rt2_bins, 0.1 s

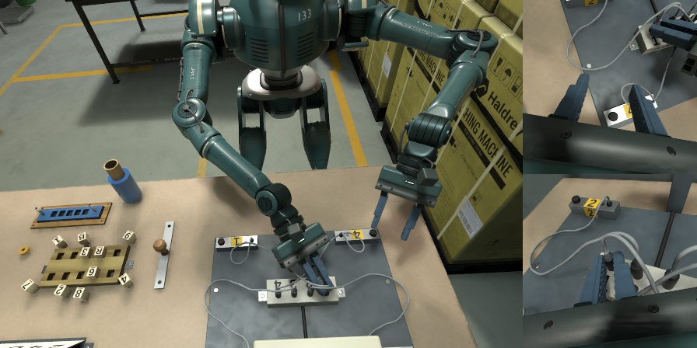R 726 42 851, 74 44 -50, 51 -86 0, 11. L 635 187 915, 55 -33 -77, -49 -87 2, 50. Base. Camera 956 -38 1493, -65 -5 -76, 2 100 -9

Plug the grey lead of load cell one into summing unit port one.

0 128 129 132 129 127 128 255 128 128 128 128 128 128 139 128 128 128
